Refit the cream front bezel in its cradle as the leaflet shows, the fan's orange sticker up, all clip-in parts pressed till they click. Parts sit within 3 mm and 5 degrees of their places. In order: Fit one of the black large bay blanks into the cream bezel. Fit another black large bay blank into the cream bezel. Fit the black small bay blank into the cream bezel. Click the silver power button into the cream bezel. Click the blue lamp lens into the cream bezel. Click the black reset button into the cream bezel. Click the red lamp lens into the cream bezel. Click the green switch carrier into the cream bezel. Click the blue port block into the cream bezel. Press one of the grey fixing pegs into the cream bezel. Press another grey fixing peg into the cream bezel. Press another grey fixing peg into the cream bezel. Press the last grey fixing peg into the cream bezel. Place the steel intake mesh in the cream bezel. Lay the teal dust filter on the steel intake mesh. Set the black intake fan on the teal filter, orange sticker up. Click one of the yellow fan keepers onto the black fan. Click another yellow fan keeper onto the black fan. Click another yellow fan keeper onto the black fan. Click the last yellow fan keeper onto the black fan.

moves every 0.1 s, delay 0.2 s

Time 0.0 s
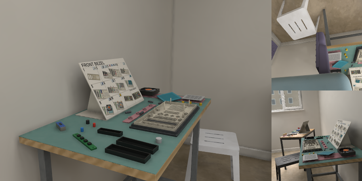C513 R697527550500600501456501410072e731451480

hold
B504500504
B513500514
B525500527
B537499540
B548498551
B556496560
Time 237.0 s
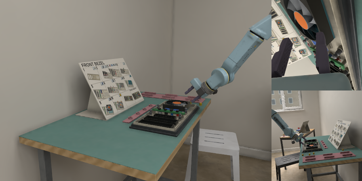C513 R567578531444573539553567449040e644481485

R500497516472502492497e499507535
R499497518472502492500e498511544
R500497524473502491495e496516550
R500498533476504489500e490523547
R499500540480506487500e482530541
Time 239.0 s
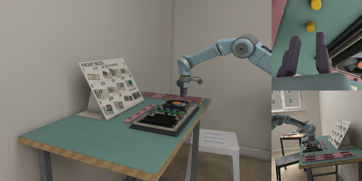C513 R567586572500600502532502405027e623510517

R499514501500501499493
R500511501
R500508502
hold
hold
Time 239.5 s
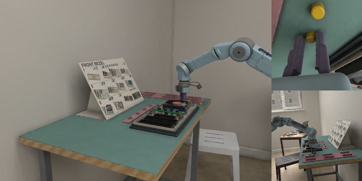C513 R566593573501600501531501405020e621514519

R500500500500500500480
hold
hold
hold
R500499500
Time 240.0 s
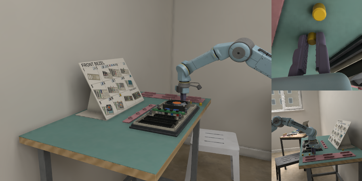C513 R566594573501600501531501405014e621515519

R499490499
R496480497
R486476488
R474476479
R468476474500499500500
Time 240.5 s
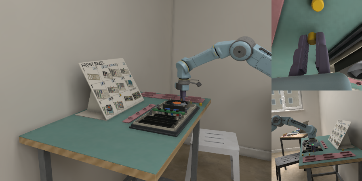C513 R565588572501600502531501405013e621513519

R468476473
R470480475
R474486479
R485501488
R495512496
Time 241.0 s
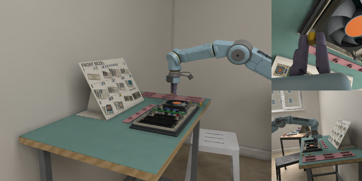C513 R547576558501600502532502405013e615519512

R499511500
hold
R500500500
hold
R500501500
R500504500
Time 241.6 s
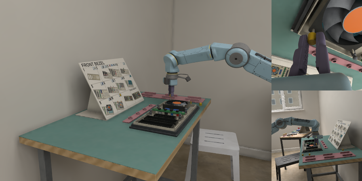C513 R546579557500600501532501405013e614520512

R499507500501500501500
R499509500
R500510500
R500511500
R500510500
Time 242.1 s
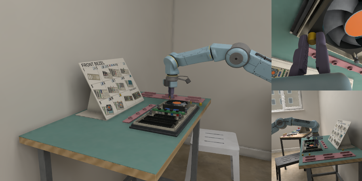C513 R545582557499600502532503405013e614520512

R500508500
hold
hold
R500503500
R500498500
R500497500
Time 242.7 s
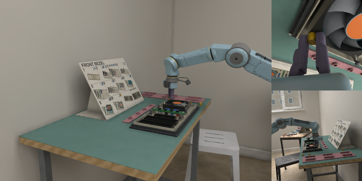C513 R545583557499600503532503405013e613521512

hold
hold
hold
R500499500
R501501500500500500510
R501501500500500500507
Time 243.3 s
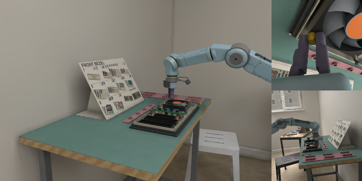C513 R545583557499600502532502405013e614521512

R500500500
hold
R500499500
R500492500
R502484500
R511484504499500502500e508484497
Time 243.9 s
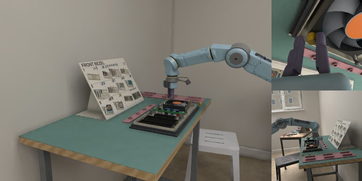C513 R545583557500600502532502405020e614520512

R522491509498500503505
R531499514498500505500
R537506517498500507506
R540509518497501507500
R540508518497500507500
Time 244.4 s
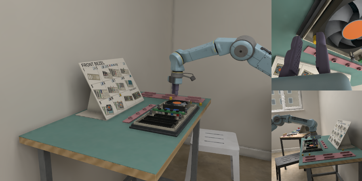C513 R554578560495600500532502405025e620510511

R538506518497500507500
R534505515498500506500
R521509509499500504500
R510513504
R503510502
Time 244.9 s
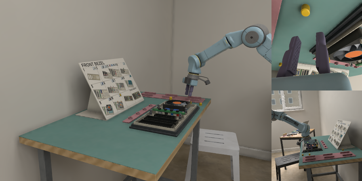C513 R575582570482598495532501405027e635498518

hold
hold
hold
R499507500
R498514501499500500500
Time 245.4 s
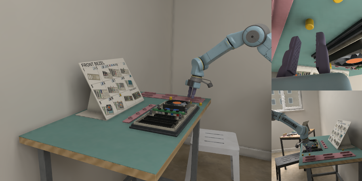C513 R578586571480598495532501405027e636498520

R498516501
R499513501500500500493
R499509501
R499508502
hold
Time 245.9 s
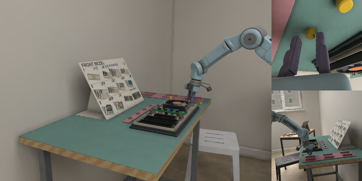C513 R577592571480598494532501405022e634501522

hold
R500500500500500500480
R500500500
hold
hold
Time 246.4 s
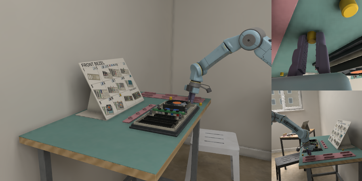C513 R577594572480598494532501405014e634502523

R500498500
R500490499
R499480495
R495476481
R490476467
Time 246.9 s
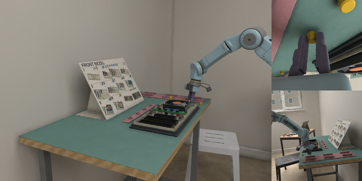C513 R577591571480598494532501405014e634501522

R488476458e502482468
R489475458
R489479461
R490485466
R494500480
